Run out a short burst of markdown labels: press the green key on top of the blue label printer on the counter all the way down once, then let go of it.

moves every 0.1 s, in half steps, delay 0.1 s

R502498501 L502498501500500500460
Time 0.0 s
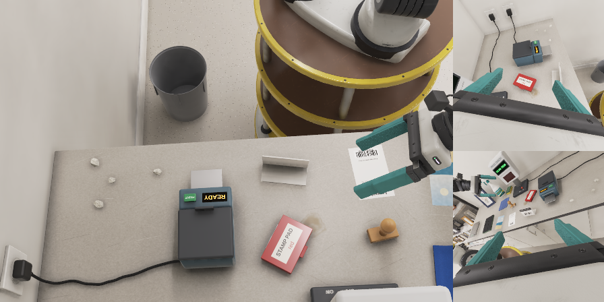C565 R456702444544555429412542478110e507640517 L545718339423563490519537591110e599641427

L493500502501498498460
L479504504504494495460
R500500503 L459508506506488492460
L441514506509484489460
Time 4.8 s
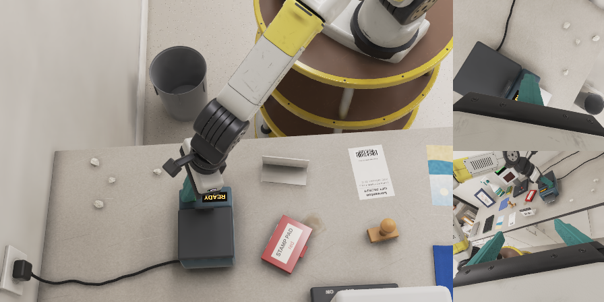C565 R456702444544555429412542478110e507639517 L462761344466593487467500594000e544661408

L503510500
L503510500
L502498501
hold
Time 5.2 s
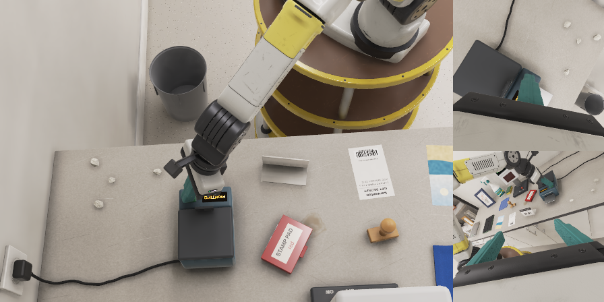C565 R456702444544555429412542478110e507639517 L462762344465593487467500594000e544662408

hold
hold
hold
L503500500
L503496500
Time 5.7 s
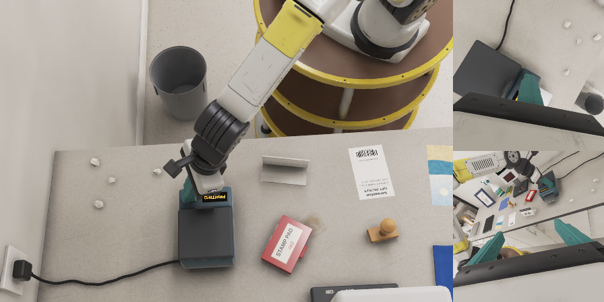C565 R456702444544555429412542478110e507639517 L462762344466593487467500594000e544662408

L504478501
L506458502500500500540
L513436506500500500540
L522420508500500500540
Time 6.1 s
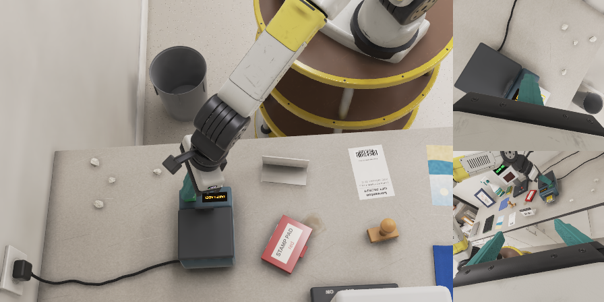C565 R456702444544555429412542478110e507639517 L463756344466593488467500594000e545660409

L532416511500500500540
L538422513500500500540
L544426515500500500540
L550432517501500498540
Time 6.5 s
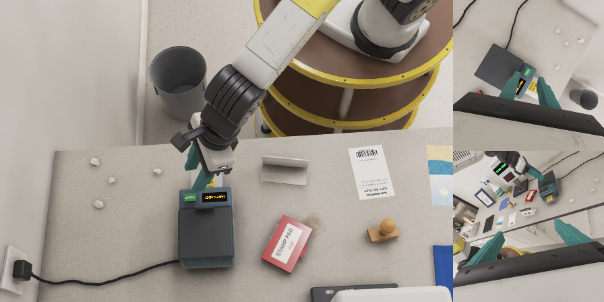C565 R456702444544555429412542478110e507639517 L470738346465593487466500594049e552653415

L549442516501500498540
L543452514500500500532
L532466511
L522478508
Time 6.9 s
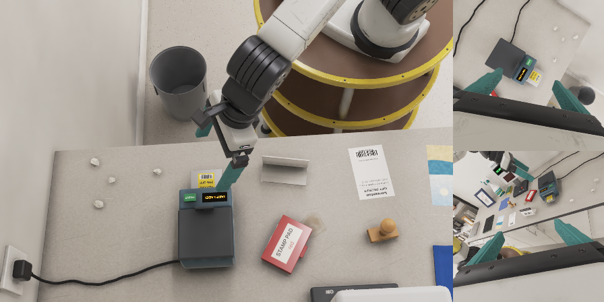C565 R456702444544555429412542478110e507640517 L479726349465593487466501594109e562647421

L512490504
hold
L502498501
hold
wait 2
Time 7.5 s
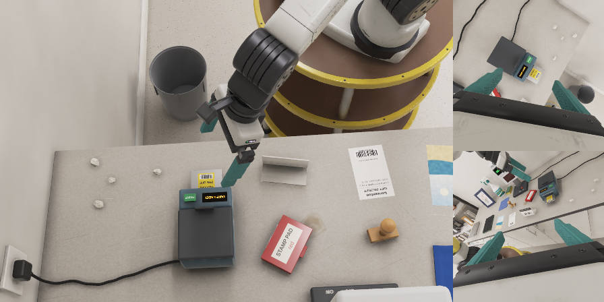C565 R456702444544555429412542478110e507640517 L481724350466593487466500594109e564646422

hold
L500500503
hold
hold
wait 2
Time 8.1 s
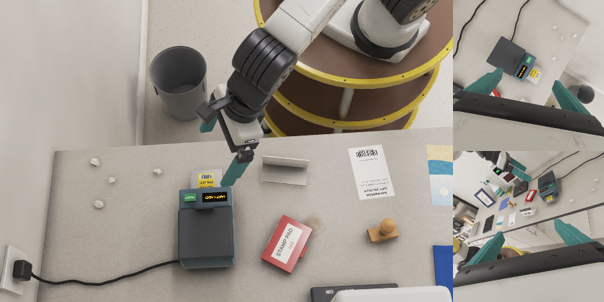C565 R456702444544555429412542478110e507640517 L481725350466593487466500594109e564646422

hold
hold
hold
hold
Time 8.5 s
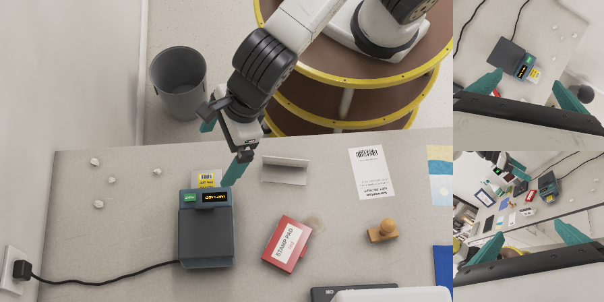C565 R456702444544555429412542478110e507640517 L481725350466593487466500594109e564646422

hold
hold
hold
hold
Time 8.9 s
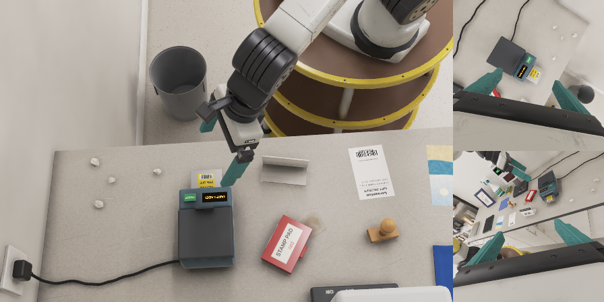C565 R456702444544555429412542478110e507640517 L481725350466593487466500594109e564646422

done
